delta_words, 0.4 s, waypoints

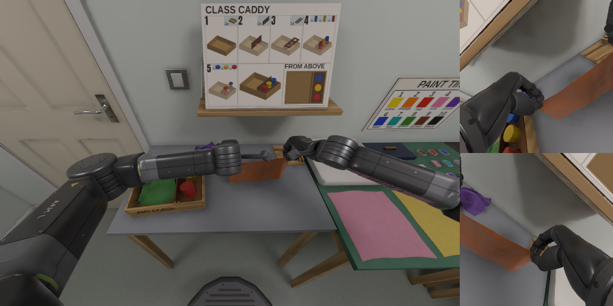R 226 444 435, -9 97 23, -13 -25 96, 0, tips 16 42 122, 23 55 124, 6 54 123, -10 43 56, -22 41 51. L 13 444 415, 4 97 24, 3 24 -97, 0, tips 15 -39 125, 25 -50 125, 7 -52 125, -10 -43 56, -22 -42 51. Base. Head 0 42. Camera 611, 0 70 72, 100 0 0

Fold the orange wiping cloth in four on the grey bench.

R down 1 near 2 tipaway 0 open 1t500506498i499497499m500498499r500500500l500500500 L down 2 near 2t501485495i498507497m499506497r500500500l501501501 B500500500
